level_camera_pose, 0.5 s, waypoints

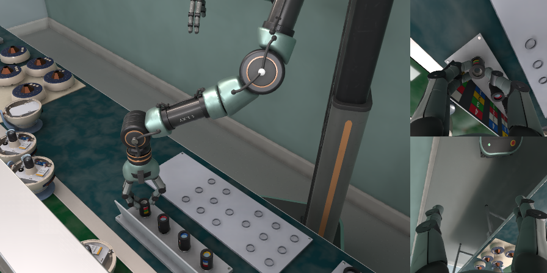R -20 627 1512, 0 100 0, -23 0 -97, 126, tips 0 -75 146, 12 74 147, -12 74 147. L -155 837 813, 0 100 0, 99 0 12, 20, tips 0 19 145, 12 -19 146, -12 -19 146. Base. Camera 893, 0 61 79, 100 -1 0
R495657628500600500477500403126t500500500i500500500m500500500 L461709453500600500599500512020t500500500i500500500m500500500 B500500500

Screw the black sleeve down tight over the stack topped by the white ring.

L461709453500600500558500418005t500482492i500515495m500514495
